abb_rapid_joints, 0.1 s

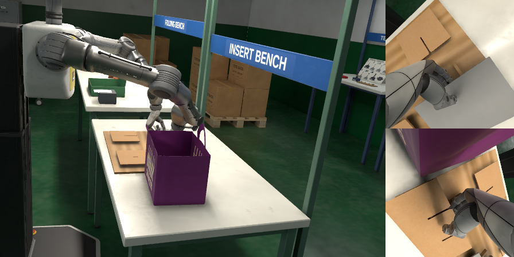R joints 76 31 -104 71 -73 46 19, 622 -10 44, 49 47 -74, -74 -21 -63, 26, tips 15 29 134, 25 71 135, 6 73 136, -11 43 71. L joints 67 59 -98 89 -98 52 52, 582 304 41, 64 5 -76, 76 7 65, 25, tips 15 -32 134, 25 -73 135, 6 -72 135, -11 -43 71. Torso joints 754. Base. Camera 211 -1639 689, 26 92 -29, 97 -24 10
T_ROB_R: MoveAbsJ [76.5,30.6,-104.2,71.0,-72.7,45.6,19.0], vmax, fine, tool0;
T_ROB_R: g_MoveTo 26.3;
T_ROB_R: Set_thumb [15.0,29.2,134.5];
T_ROB_R: Set_index [24.9,70.7,135.0];
T_ROB_R: Set_middle [6.4,72.6,135.7];
T_ROB_R: Set_ring [-10.7,43.4,71.3];
T_ROB_L: MoveAbsJ [67.2,59.4,-97.7,89.3,-98.1,52.1,52.2], vmax, fine, tool0;
T_ROB_L: g_MoveTo 24.6;
T_ROB_L: Set_thumb [15.5,-31.5,133.5];
T_ROB_L: Set_index [25.4,-72.9,135.5];
T_ROB_L: Set_middle [6.4,-71.7,134.9];
T_ROB_L: Set_ring [-10.8,-43.4,70.7];
Set_torso [754.5];
Set_base [0.0,0.0,0.0];

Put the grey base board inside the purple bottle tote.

T_ROB_R: MoveAbsJ [76.5,30.5,-104.3,70.9,-72.8,45.6,19.2], vmax, fine, tool0;
T_ROB_R: g_MoveTo 16.1;
T_ROB_R: Set_thumb [16.0,35.1,134.4];
T_ROB_R: Set_index [25.9,67.2,136.0];
T_ROB_R: Set_middle [6.4,66.7,135.7];
T_ROB_R: Set_ring [-10.7,43.4,70.7];
T_ROB_L: MoveAbsJ [67.2,59.3,-97.7,89.3,-98.1,52.1,52.2], vmax, fine, tool0;
T_ROB_L: g_MoveTo 19.8;
T_ROB_L: Set_thumb [15.6,-33.1,134.5];
T_ROB_L: Set_index [25.4,-69.5,134.8];
T_ROB_L: Set_middle [6.4,-68.8,134.6];
T_ROB_L: Set_ring [-10.8,-43.4,71.7];
Set_base [0.0,-0.1,0.0];
